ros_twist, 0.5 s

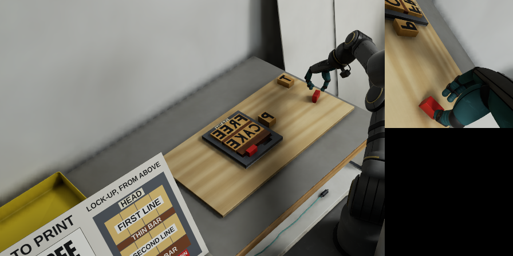R 496 -385 66, 0 0 -100, 94 33 0, 24, tips 12 21 104, 18 58 106, 4 58 105. Base. Camera -239 719 1082, 59 -45 -67, -67 -74 -9

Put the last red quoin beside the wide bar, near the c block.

twist: {linear: {x: 0.001, y: 0.001, z: -0.034}, angular: {x: 0.00, y: 0.00, z: 0.00}}
gripper: {position: 0.013}
thumb: {thumb_x: 0.000, thumb_y: 0.007, thumb_z: 0.000}
index: {index_x: 0.000, index_y: -0.018, index_z: 0.000}
middle: {middle_x: 0.000, middle_y: -0.014, middle_z: 0.000}
cmd_vel: {linear: {x: 0.000, y: 0.000}, angular: {z: 0.000}}
